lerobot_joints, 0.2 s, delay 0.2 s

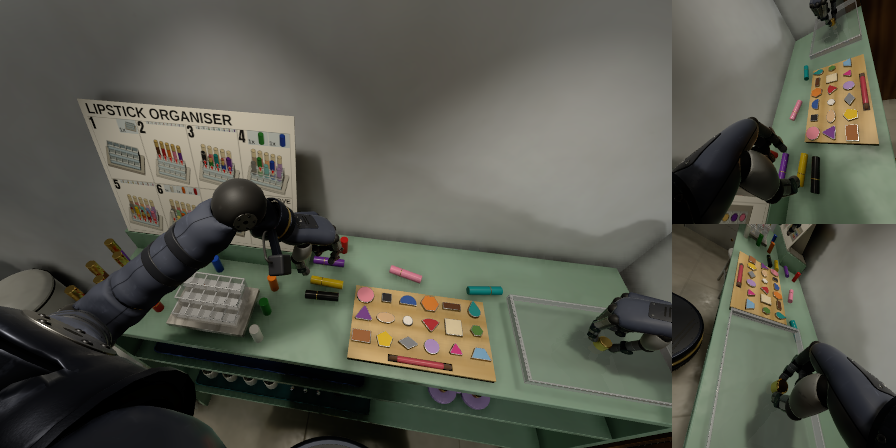R joints 53 62 -67 80 111 -62 -73, 519 -333 73, 0 0 -100, 24 97 0, 6, tips 15 32 124, 15 62 125, 7 44 65, -10 41 58, -21 40 53. L joints 8 43 -11 134 51 -84 3, 410 199 147, 0 0 -100, -78 63 0, 24, tips 15 -20 124, 15 -74 125, 6 -44 74, -10 -40 66, -22 -39 59. Torso joints 754. Base. Camera 122 32 643, 60 27 -75, 41 -91 0
{"right_j1.pos": 53.4, "right_j2.pos": 61.8, "right_j3.pos": -66.8, "right_j4.pos": 80.4, "right_j5.pos": 111.2, "right_j6.pos": -62.1, "right_j7.pos": -72.5, "right_grip.pos": 7, "right_thumb_x.pos": 15.3, "right_thumb_y.pos": 31.7, "right_thumb_z.pos": 124.3, "right_index_x.pos": 15.3, "right_index_y.pos": 62.3, "right_index_z.pos": 125.0, "right_middle_x.pos": 6.9, "right_middle_y.pos": 43.8, "right_middle_z.pos": 65.3, "right_ring_x.pos": -9.7, "right_ring_y.pos": 40.6, "right_ring_z.pos": 57.8, "right_little_x.pos": -21.5, "right_little_y.pos": 40.3, "right_little_z.pos": 52.7, "left_j1.pos": 8.2, "left_j2.pos": 43.2, "left_j3.pos": -11.4, "left_j4.pos": 134.0, "left_j5.pos": 51.4, "left_j6.pos": -83.6, "left_j7.pos": 2.6, "left_grip.pos": 25, "left_thumb_x.pos": 15.5, "left_thumb_y.pos": -20.0, "left_thumb_z.pos": 124.4, "left_index_x.pos": 15.3, "left_index_y.pos": -73.7, "left_index_z.pos": 125.4, "left_middle_x.pos": 5.8, "left_middle_y.pos": -43.7, "left_middle_z.pos": 73.8, "left_ring_x.pos": -10.0, "left_ring_y.pos": -39.9, "left_ring_z.pos": 66.1, "left_little_x.pos": -21.6, "left_little_y.pos": -39.3, "left_little_z.pos": 59.3, "t1.pos": 753.9, "forward.pos": 0.0, "left.pos": 0.0, "turn_left.pos": 0.0}

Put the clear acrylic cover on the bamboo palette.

{"right_j1.pos": 54.3, "right_j2.pos": 62.5, "right_j3.pos": -67.2, "right_j4.pos": 87.5, "right_j5.pos": 108.3, "right_j6.pos": -60.3, "right_j7.pos": -65.3, "right_grip.pos": 0, "right_thumb_x.pos": 16.9, "right_thumb_y.pos": 48.1, "right_thumb_z.pos": 118.7, "right_index_x.pos": 17.9, "right_index_y.pos": 46.2, "right_index_z.pos": 119.3, "right_middle_x.pos": 6.9, "right_middle_y.pos": 44.8, "right_middle_z.pos": 62.7, "right_ring_x.pos": -9.7, "right_ring_y.pos": 40.9, "right_ring_z.pos": 57.1, "right_little_x.pos": -21.4, "right_little_y.pos": 40.7, "right_little_z.pos": 51.5, "left_j1.pos": 8.1, "left_j2.pos": 43.3, "left_j3.pos": -11.3, "left_j4.pos": 134.0, "left_j5.pos": 51.5, "left_j6.pos": -83.5, "left_j7.pos": 2.6, "left_grip.pos": 25, "left_thumb_x.pos": 15.6, "left_thumb_y.pos": -19.9, "left_thumb_z.pos": 124.4, "left_index_x.pos": 15.2, "left_index_y.pos": -73.3, "left_index_z.pos": 125.4, "left_middle_x.pos": 6.2, "left_middle_y.pos": -43.8, "left_middle_z.pos": 73.7, "left_ring_x.pos": -10.0, "left_ring_y.pos": -39.9, "left_ring_z.pos": 66.1, "left_little_x.pos": -21.4, "left_little_y.pos": -39.4, "left_little_z.pos": 59.3, "t1.pos": 753.9, "forward.pos": 0.0, "left.pos": 0.0, "turn_left.pos": 0.0}
